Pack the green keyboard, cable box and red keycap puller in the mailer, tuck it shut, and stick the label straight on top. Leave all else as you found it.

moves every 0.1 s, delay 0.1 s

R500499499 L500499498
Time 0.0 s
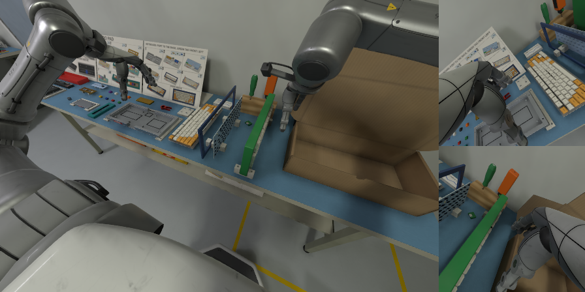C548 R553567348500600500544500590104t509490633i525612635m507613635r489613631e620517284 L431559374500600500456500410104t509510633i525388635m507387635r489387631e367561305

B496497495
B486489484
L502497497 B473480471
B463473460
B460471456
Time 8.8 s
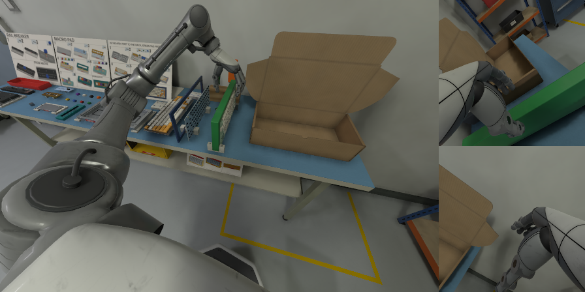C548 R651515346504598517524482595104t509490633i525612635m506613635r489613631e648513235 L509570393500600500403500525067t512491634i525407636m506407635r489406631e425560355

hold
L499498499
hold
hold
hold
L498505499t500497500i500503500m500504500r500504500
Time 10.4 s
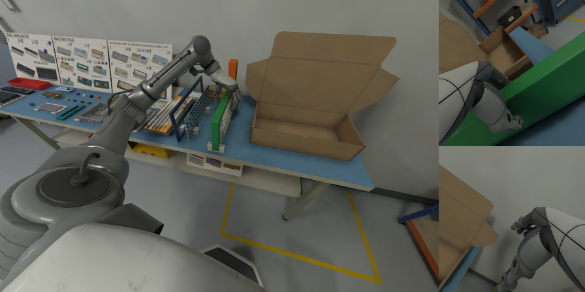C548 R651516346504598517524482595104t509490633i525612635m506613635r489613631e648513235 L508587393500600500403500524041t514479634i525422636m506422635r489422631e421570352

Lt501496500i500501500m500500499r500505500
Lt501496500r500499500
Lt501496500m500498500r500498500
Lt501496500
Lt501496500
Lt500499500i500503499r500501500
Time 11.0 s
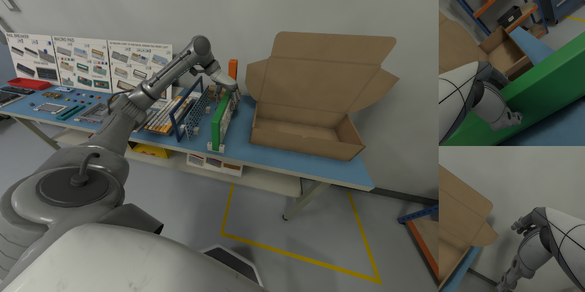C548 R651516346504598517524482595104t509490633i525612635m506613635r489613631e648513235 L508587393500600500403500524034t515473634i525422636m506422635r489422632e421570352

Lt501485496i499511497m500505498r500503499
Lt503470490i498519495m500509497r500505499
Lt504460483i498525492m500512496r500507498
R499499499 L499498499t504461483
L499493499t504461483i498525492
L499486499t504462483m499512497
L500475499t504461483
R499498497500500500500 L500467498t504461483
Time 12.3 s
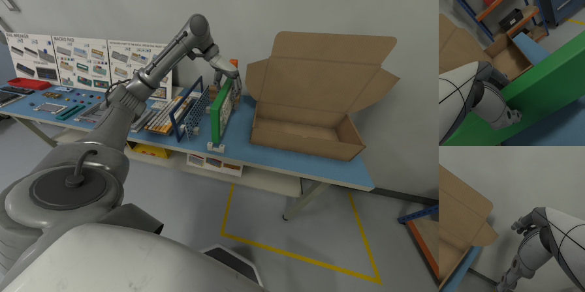C548 R651516346504598517524483595104t509490633i525612635m506613635r489613631e647513235 L508575393500600500403500524030t515470634i525425635m507424635r489424631e423563354

Lt504461483
Lt504461483
Lt504461483
R500499498 Lt504461483
L500495497t504461483
Lt504461483
Lt504461483
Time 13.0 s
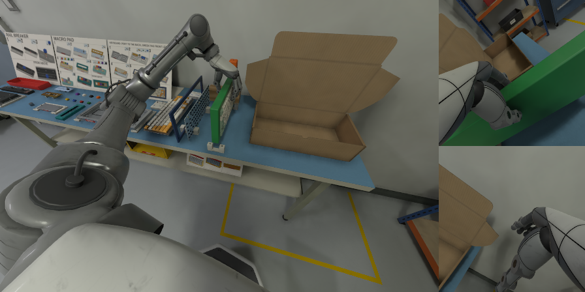C548 R651516346504598517524483596104t509490633i525612635m506613635r489613631e648513234 L508575392500600500403500524030t515470634i525425635m507424635r489424631e423563354

Lt504461483
Lt504461483
L501489498501498500500t504461483
L504478497501495500500t504461483
L508468494500491500500t504461482
L514463492500486500500t504461483
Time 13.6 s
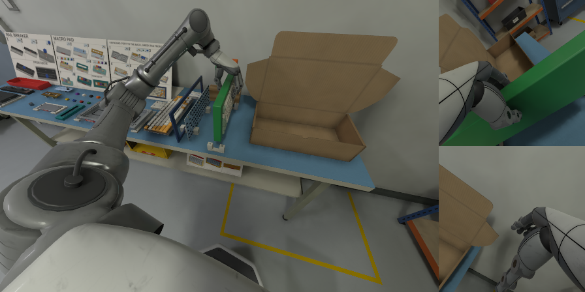C548 R651516346504598517524483596104t509490633i525612635m506613635r489613631e648513234 L509570392500600500402500520030t515470634i525425635m507424635r489424631e423561354

L519466491501482500500t504461483
L522477490501481499500t504461483
L523488490500481499500t504461482
L524493490500481499500t504461482
L524495490500481500500t503461483
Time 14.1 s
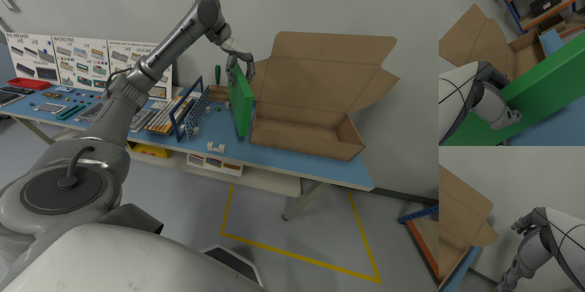C548 R651516346504598517524483596104t509490633i525612635m506613635r489613631e647513235 L520559388500600500401500487030t515470634i525425635m507424635r489424631e427555356

L524496489501481500500t503461483r500506499
L524496489501482499500t503461483
L524496489501481499500t503461483
L524495489501481500500t503461483
L524495490501481500500t503461483
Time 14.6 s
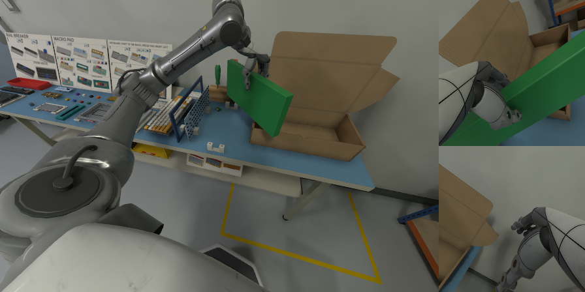C548 R651516346504598517524483596104t509490633i525612635m506613635r489613631e647513235 L533560384500600500412500453030t515470634i525425635m507424635r489424631e435555358

L524495490500481500500t503461483r500507498
L524496490500481499500t503461483
L524495490501482499500t503461483
L524495489501482500500t503461482
L524495489501481500500t503461482
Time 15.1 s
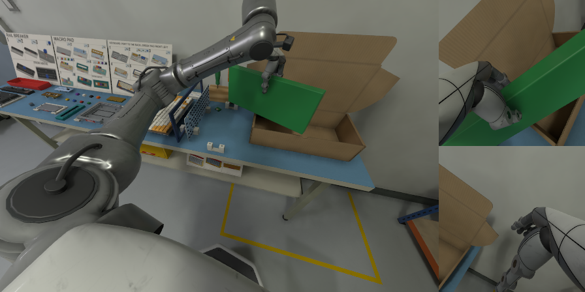C548 R651516346504598517524483596104t509490633i525612635m506613635r489613631e647513235 L547559379500600500433500425030t515470634i525425635m507424635r489424631e450553360

L524496490500481500500t503461482e532486499
L526496490500481500500t503461483e530472499
L529495491501481500500t503461483e530465497
L534495492501483500500t503461483e538465493
L541496494501485500500t503461483r501506499e546475489
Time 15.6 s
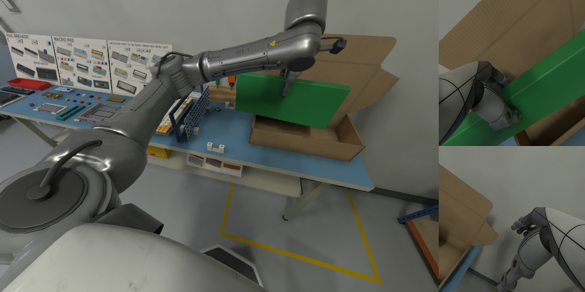C548 R651516346504598517524483595104t509490633i525612635m506613635r489613631e647513234 L562560375500600500464500407030t515470634i525425635m507424635r489424631e467543360

L546496497502490499500t503461482e550488486
L548495501503496499500t503461483e548494484
L543501504505499498500t503461483r500507498e539498485
L533512505508500497500t503461483e527507489
L520523507512500496500t503461483e514518495
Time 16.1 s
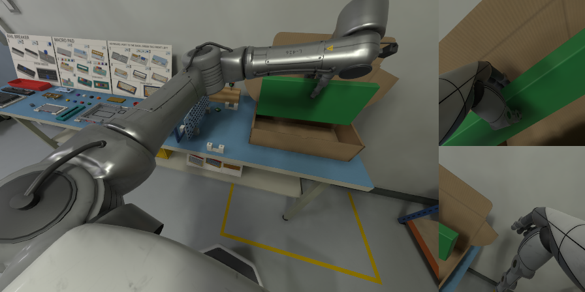C548 R651516346504598517524483595104t509490633i525612635m506613635r489613631e647513235 L586562376501600505476505403030t515470634i525425635m507424635r489424632e490535353

L508532507515500496500t503461483e502526501
L500534505517501495500t503461483e494525504
L498530501517501495500t503461483
L497523497517500495500t503461483
L497519494517500495500t503461483
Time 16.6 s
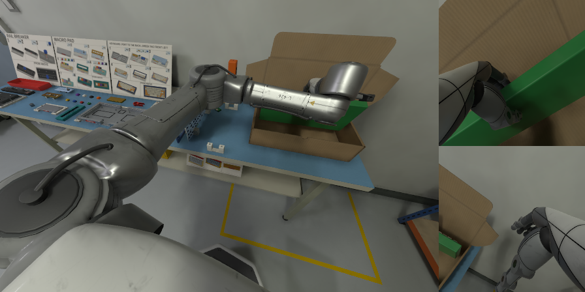C548 R651516346504598517524483596104t509490633i525612635m506613635r489613631e647513234 L590579380508594532477533408030t515471634i525425635m507424635r489424631e492546353

L497517494517500496500t503461483
L497515494517500496500t503460483
L497512493516500496500t503460483
L496511492515500496500t503460482
L496509491514500496500t503460482i498523493
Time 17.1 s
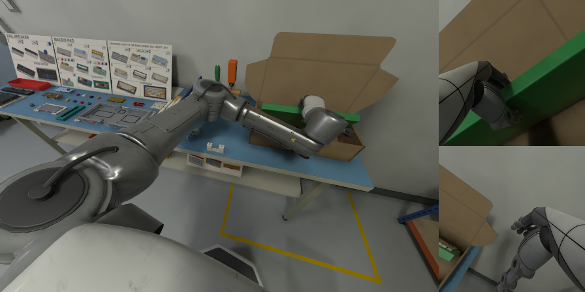C548 R651516346504598517524483596104t509490633i525612635m506613635r489613631e647513234 L590589378514580558480560423030t515471634i525425635m507425635r489425631e491557352

L496509491513500496500t503460482
L497508492512500497500t503460482
L497505494510500497500t503459482r500506499
L498502495507500498500t503459482i497521492
Lt503459482
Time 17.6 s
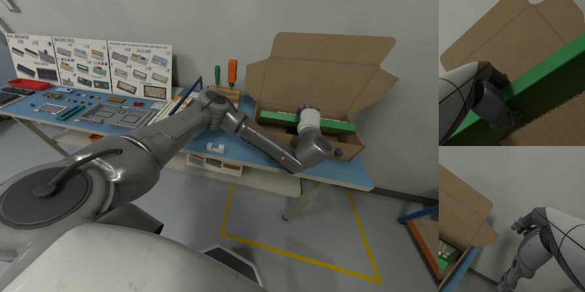C548 R651516346504598517524483595104t509490633i525612635m506613635r489613631e647513235 L589594376519566573484576436030t515472634i525426636m507425635r489425631e493564350

Lt503459482
Lt503459482
Lt503459482i499521493
Lt502486500i500487500m500488500r500487500
Lt503484500i498482502m500484503r501483502
Li498482501m499483503r500483501
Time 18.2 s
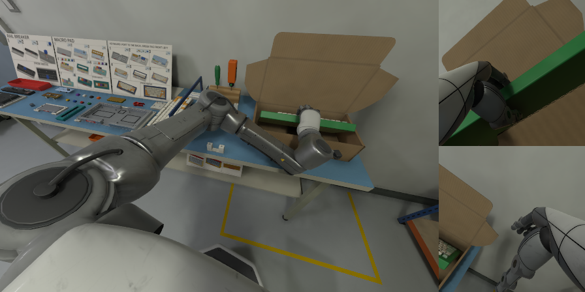C548 R651516346504598517524483595104t509490633i525612635m506613635r489613631e647513235 L589594375519564574484576438033t515469635i525420636m507419635r489418632e493565350

L498501500t502489499i499482499m499482501r498483500
Lt502490499i500482498m499482500r496482499
Lt502490499i501482497m499482499r497483498
Lt502490498i501483495m500482497r498483496
Lt502490498i501483494m500482496r498483495
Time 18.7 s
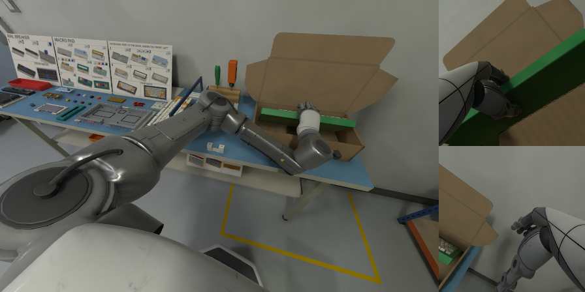C548 R651516346504598517524483595104t509490633i525612635m506613635r489613631e647513235 L589594375519564574484577438055t517460636i524389634m505389637r486389631e493565350

Li501484493m500482495r498483494
Li501485492m500482493r499483492
Li501488493m500483493r499484491
L499499500i501488492m500483491r499485490
Li501490492m500484490r499486489
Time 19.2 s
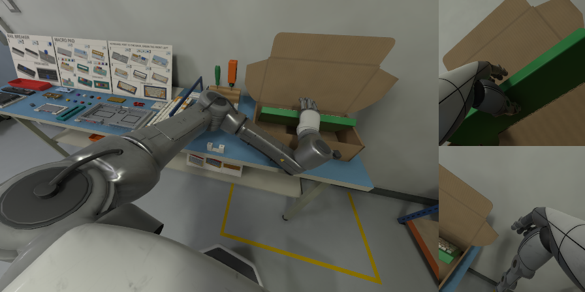C548 R651516346504598517524483595104t509490633i525612635m506613635r489613631e647513235 L589594376519564574484577438079t517457636i525364623m505359627r484361620e493565350

L498498499499500500500i501492493m500487492r499489491
L497497496498500501500i501491492m500492495r499493494
L496495493497500501500i501490490m500494496r499496496
L495492490495500501500i501492491m500494495r500496497
L494491488493500501500m500494495
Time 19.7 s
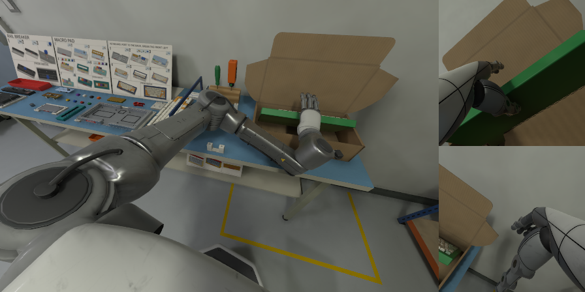C548 R651516346504598517524483595104t509490633i525612635m506613635r489613631e647513235 L588593373518567572483574435096t517457636i527348609m505342616r482347608e493564350

L494491487493500502500m500495496
L495495490492500503500m500497497
L497499494491500503500
L498503497490500502500m500499499
L498504498489500502500e499499501
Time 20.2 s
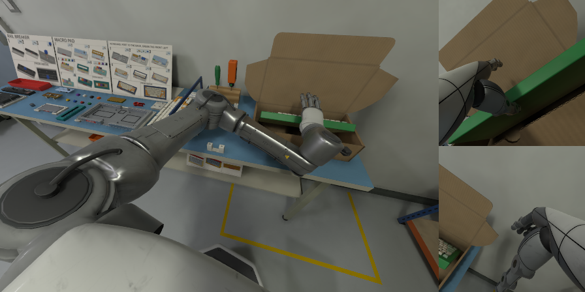C548 R651516346504598517524483595104t509490633i525612635m506613635r489613631e647513235 L587592368515578561480563425100t517457636i527346605m505335611r482344606e492564351

L498505498489500503500
L498505499490500503500
L499506500490500503500
L499507500489500503500
L499509500489500503500
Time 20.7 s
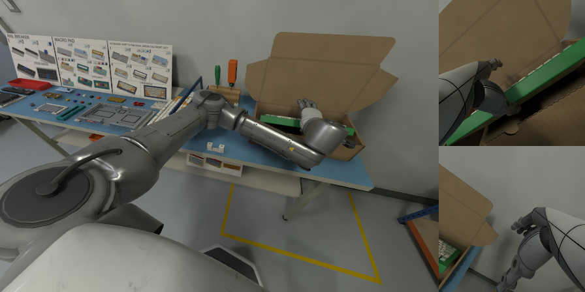C548 R651516346504598517524483595104t509490633i525612635m506613635r489613631e647513235 L586596367511589544478546414100t517456636i527346605m505335610r482344606e491564352

L498510500490500502500
L498510500490500502500
L498511501490500503500e500501500
L499512501490500503500
L499512501490500502500
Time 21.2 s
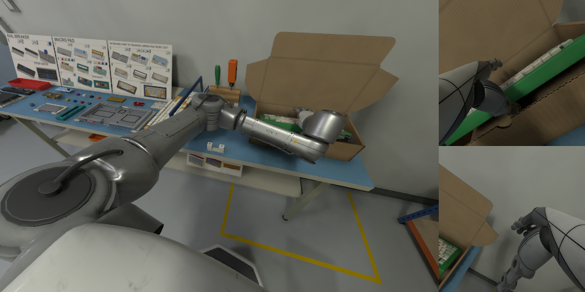C548 R651516346504598517524483595104t509490633i525612635m506613635r489613631e647513235 L586603366506596527476527407100t517456636i527346605m505335610r482344606e490566351

L499512500491500502500
L499512501492499502500
L499511501494499501500
L499508502495500501500
L499504501
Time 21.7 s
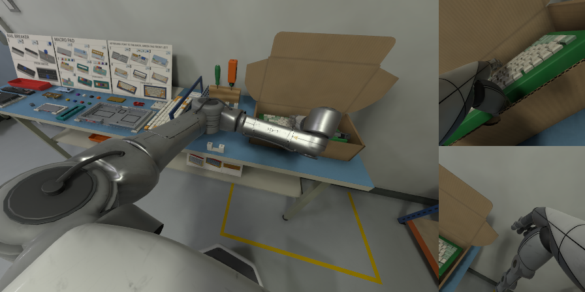C548 R651516346504598517524483595104t509490633i525612635m506613635r489613631e647513235 L586610366503599512476512404102t517458636i527346605m505335610r482344606e490569351

L499500501499500500500
hold
hold
Lt498513502
Lt495530501
Lt497518500r499500499
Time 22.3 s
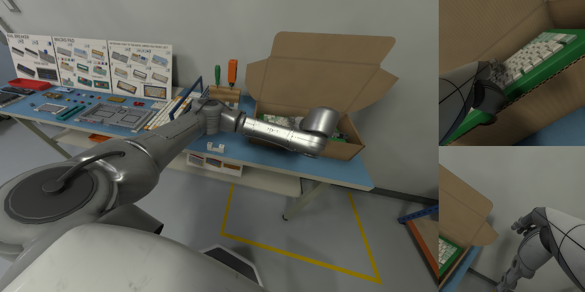C548 R651516346504598517524483595104t509490633i525612635m506613635r489613631e647513235 L586612366502599510475511404104t516462637i527346605m505335610r482344606e490570351

Lt499509498i501500500
Lt499505498m499500500
Lt499510497
hold
Lt499506500
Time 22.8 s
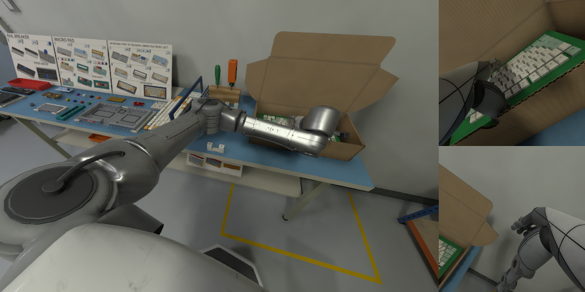C548 R651516346504598517524483595104t509490633i525612635m506613635r489613631e647513235 L586611366502599510476511404104t512487637i528346605m505335610r481344605e490570351

Lt499506502
hold
hold
Lt500497500i501499500
Lt499505498
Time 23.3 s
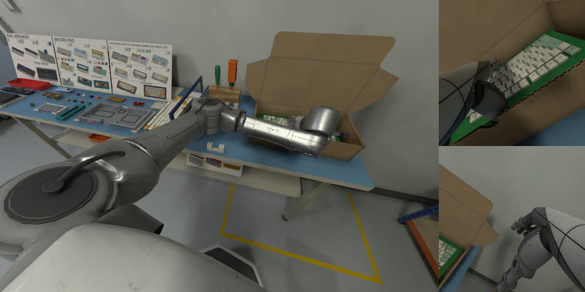C548 R651516346504598517524483595104t509490633i525612635m506613635r489613631e647513235 L586611366502599510475511404104t511494637i528346605m504335610r481344605e490570351

L498499500
hold
Lt499505499i500499499
L498499499
hold
Li500499499
L499496500
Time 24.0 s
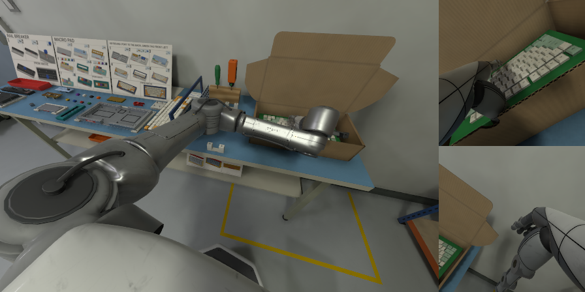C548 R651516346504598517524483595104t509490633i525612635m506613635r489613631e647513235 L586611366503599510476511404104t511495636i529344604m504335610r481344605e490570351

L499490503
L500481505
L501471506t500503500e503481503
L500460506e503475504
L499453503t500501500e505474503
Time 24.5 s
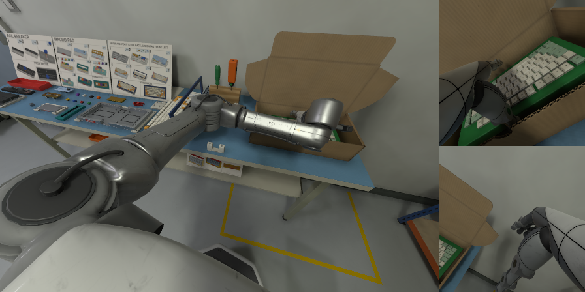C548 R651516346504598517524483595104t509490633i525612635m506613635r489613631e647513235 L587604368503599510475511404104t510499635i529343603m504335610r481344605e490565352

L499455500e505476502
L499464499e504480501
L499476499
L499489500
hold
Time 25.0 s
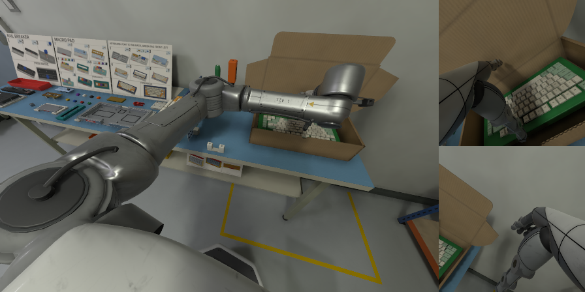C548 R651516346504598517524483595104t509490633i525612635m506613635r489613631e647513235 L587585369503599510475511404104t510500635i529343603m504335610r481344605e491554353

hold
hold
L488497504t499507498i497535527m502550525r507546526
L476494509t499505498i496553532m502558525r507548526
L463492516499501500500
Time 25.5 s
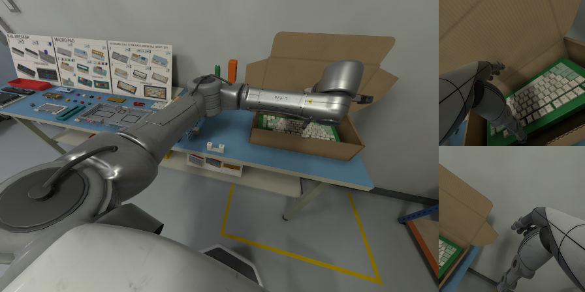C548 R651516346504598517524483595104t509490633i525612635m506613635r489613631e647513235 L583583371502599511475511404104t510504634i527363622m506364630r486370625e490554354

L455490520i498522507e457497514
L451489522m500505500r500506500
L450489522498500501500m500505500r500505500
L450489522498501501500t499498501i500504501
L450489522t500483502i500511501m500507500
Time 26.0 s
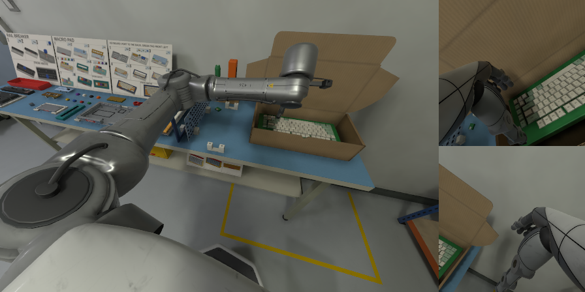C548 R651516346504598517524483595104t509490633i525612635m506613635r489613631e647513235 L560578381503600509474509404092t510505634i524397635m506396635r488396631e468553360

L450489522499501501500t501496500i500499500m500501500e452494502
L450489522t500502498e453490500
L450488522499500501500t498508498i500495499m500499500
L450490522498500501500t500502499i500498499m500499500
L450488523i500499500
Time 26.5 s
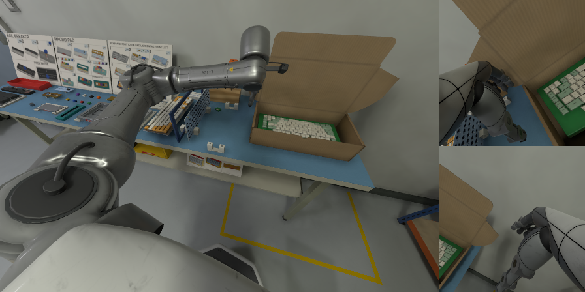C548 R651516346504598517524483595104t509490633i525612635m506613635r489613631e647513235 L534573392502600507473507404087t510502634i525398635m506398635r488396631e442550360

L450489522499501500500
L450489521499501500500
L451489522e461490488
L452490525499501501500e465489487
L454491528e472492488
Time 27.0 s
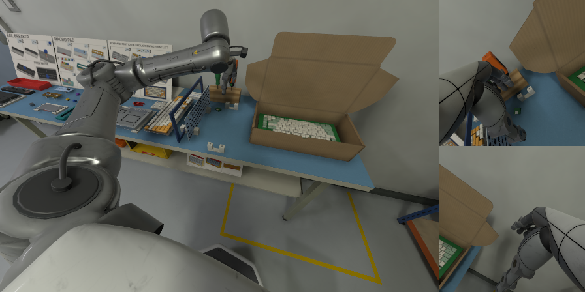C548 R651516346504598517524483595104t509490633i525612635m506613635r489613631e648513235 L508568404501600505471505404087t510501634i525397636m506397635r488396631e419546354

L458493533e479494490
L462495537499500500500
L465498541
L468498544500501500500
L470499545
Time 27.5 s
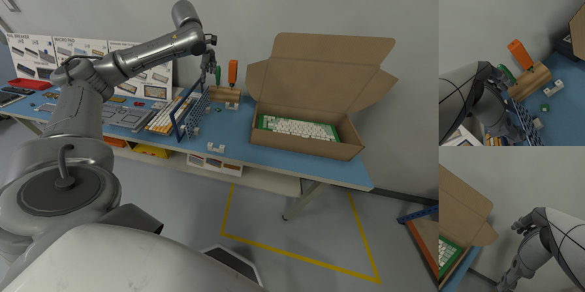C548 R651516346504598517524483595104t509490633i525612635m506613635r489613631e648513235 L487566424501600502470502405087t510501634i525397636m506397635r488396631e408543349

L471498545500500501500
L471499544500500501500
L471499544500501500500
L471499545
L472500545501500501500
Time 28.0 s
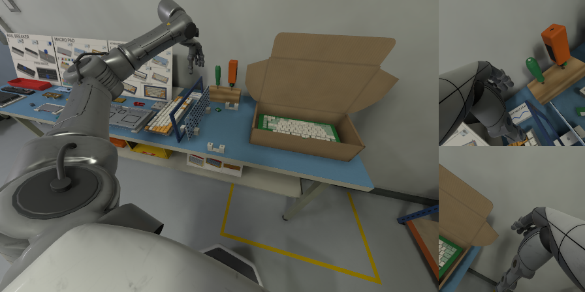C548 R651516346504598517524483595104t509490633i525612635m506613635r489613631e648513235 L470566448501600500468500405087t510501634i525397636m506397635r488396631e414542352

L474506541501500501500
L477513537501500501500
L483527526501500501500
L492542513
L496552505
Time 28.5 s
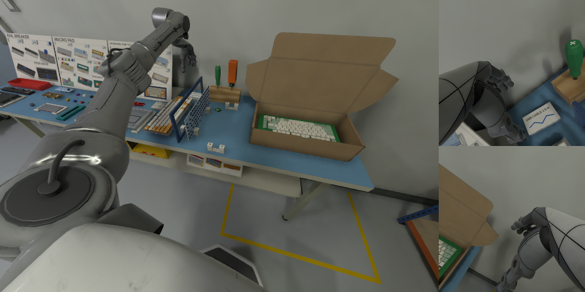C548 R651516346504598517524483595104t509490633i525612635m506613635r489613631e648513235 L458575467501600499467499406087t510501634i525397636m506397635r488396631e433540358

L499554500
L500545498e497523499
L501533498
L501517498
hold
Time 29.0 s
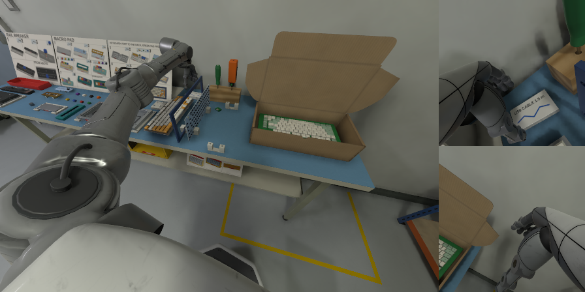C548 R651516346504598517524483595104t509490633i525612635m506613635r489613631e648513235 L458597468500600500467500406087t510501634i525397636m506397635r488396631e432552358

hold
L500498497
hold
L500499498
hold
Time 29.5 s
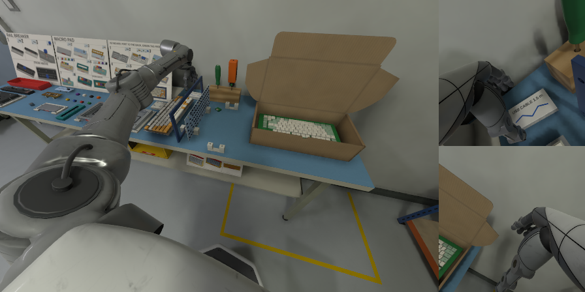C548 R651516346504598517524483595104t509490633i525612635m506613635r489613631e648513235 L458598468500600500467500406087t510501634i525397636m506397635r488396631e431553358

Lt500498500m500501500r500501500
L500503498t501495500i500504500m500505500r500505500
L500509497t501494500r500505500
L500518497t501494500i500504500m500505500r500505500
L500524498t501494500i500504500m500505500r500505500
